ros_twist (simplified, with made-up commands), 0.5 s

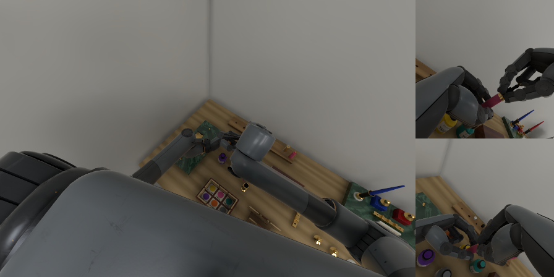R 437 -15 195, 0 0 -100, 99 -10 0, 1, tips 17 37 123, 24 52 124, 6 57 125, -13 42 57. L 440 -12 143, -18 -98 -1, -98 18 -1, 9, tips 16 -34 123, 25 -59 124, 6 -59 124, -14 -43 56. Base. Head 20 60. Camera 113 23 729, 47 17 -87, 34 -94 0

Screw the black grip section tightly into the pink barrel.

right_twist: {linear: {x: -0.001, y: 0.000, z: 0.001}, angular: {x: 0.00, y: 0.00, z: -0.43}}
right_gripper: {position: 0.000}
right_thumb: {thumb_x: -0.001, thumb_y: -0.005, thumb_z: 0.003}
right_index: {index_x: 0.000, index_y: 0.004, index_z: 0.001}
right_middle: {middle_x: 0.000, middle_y: 0.000, middle_z: 0.000}
right_ring: {ring_x: 0.000, ring_y: 0.003, ring_z: -0.002}
left_twist: {linear: {x: 0.000, y: 0.000, z: 0.000}, angular: {x: 0.00, y: 0.00, z: 0.00}}
left_gripper: {position: 0.000}
left_thumb: {thumb_x: 0.002, thumb_y: 0.000, thumb_z: 0.000}
left_index: {index_x: 0.000, index_y: 0.000, index_z: 0.000}
left_middle: {middle_x: 0.000, middle_y: 0.000, middle_z: 0.000}
left_ring: {ring_x: 0.000, ring_y: 0.000, ring_z: 0.000}
cmd_vel: {linear: {x: 0.000, y: 0.000}, angular: {z: 0.000}}
head: {pan: 0.00, tilt: 0.00}
